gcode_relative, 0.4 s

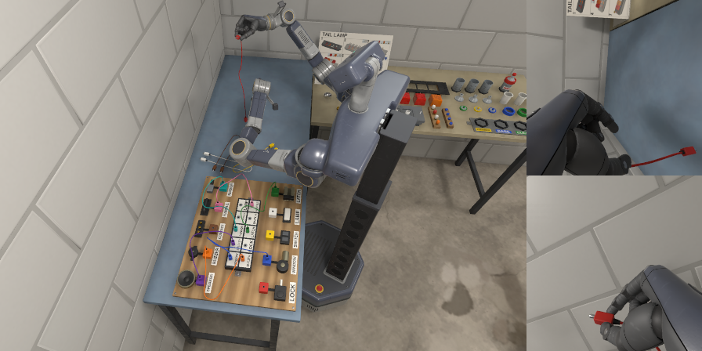R 613 -155 560, 2 95 -30, 93 9 35, 3, tips 15 33 124, 16 57 125, 7 45 63, -11 42 56, -22 42 51. L 563 -194 241, 62 -5 -79, 9 100 0, 19, tips 15 -23 125, 15 -70 125, 6 -44 74, -10 -40 66, -21 -39 59. Base. Camera -137 907 1289, 32 -53 -79, -86 -51 0

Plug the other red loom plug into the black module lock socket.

T1 G91 G1 X-0.5 Y-0.3 Z1.4 A0.1 B-0.1 C0.2 S0.0
T2 G91 G1 X-0.3 Y-0.4 Z0.1 A0.0 B0.0 C0.0 S18.9
